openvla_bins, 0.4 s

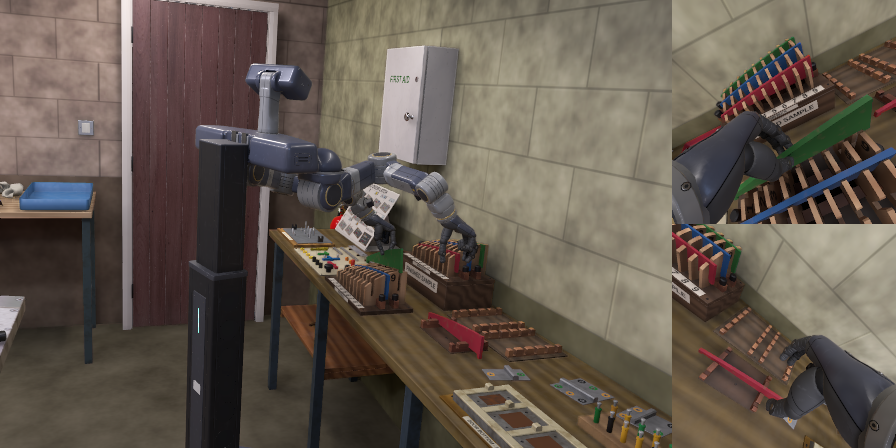R 343 98 1763, -8 97 21, 92 -2 40, 63, tips 15 8 124, 24 86 125, 6 86 125, -10 41 66, -21 39 59. L 176 98 2175, 4 100 -3, -95 3 -32, 4, tips 14 -37 124, 24 -55 125, 6 -55 126, -10 -43 56, -22 -42 51. Base. Camera 710, 7 -97 -22

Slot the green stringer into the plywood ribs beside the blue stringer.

128 128 128 128 128 128 167 128 128 128 128 128 128 128 128 128 128 128 128 128 128 128 127 138 130 128 125 127 0 128 128 128 128 128 128 128 128 128 128 128 128 128 128 128 128 128 128
